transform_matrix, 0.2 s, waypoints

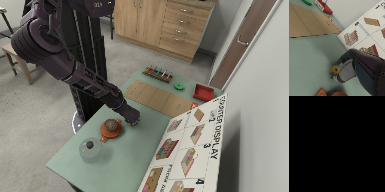R 453 -159 15, 0 0 -100, 86 50 1, 12, tips 13 22 104, 13 56 105, 6 38 53, -9 36 47, -18 35 42. Base. Camera 712 -485 598, -39 60 -70, 78 62 10
matrix: -0.504 0.864 0.005 0.453 0.864 0.504 0.004 -0.159 0.001 0.006 -1.000 0.015; gripper: 0.012; thumb: 0.013 0.022 0.104; index: 0.013 0.056 0.105; middle: 0.006 0.038 0.053; ring: -0.009 0.036 0.047; little: -0.018 0.035 0.042
base: 0.000 0.000 0.000

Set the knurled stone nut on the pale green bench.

matrix: -0.509 0.861 0.003 0.452 0.861 0.509 0.002 -0.159 0.001 0.003 -1.000 0.014; gripper: 0.024; thumb: 0.013 0.014 0.104; index: 0.013 0.064 0.105; middle: 0.006 0.036 0.058; ring: -0.009 0.035 0.050; little: -0.018 0.034 0.045
base: 0.000 0.000 0.001
